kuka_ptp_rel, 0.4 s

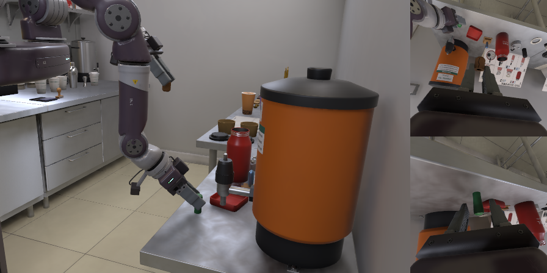R joints -10 66 55 61 -1 -46 0, 503 -112 40, 69 13 -71, -18 98 0, 48. L joints -22 13 32 128 1 -33 -1, 425 47 328, 61 -23 -76, 37 93 1, 21. Torso joints 895. Base. Camera 434 -897 430, 11 96 -27, 99 -10 4

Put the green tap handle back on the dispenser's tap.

R: PTP_REL {A1 -0.04, A2 1.60, A3 -1.41, A4 -1.74, A5 0.04, A6 1.56, A7 0.00}
L: GRIP(16.7)
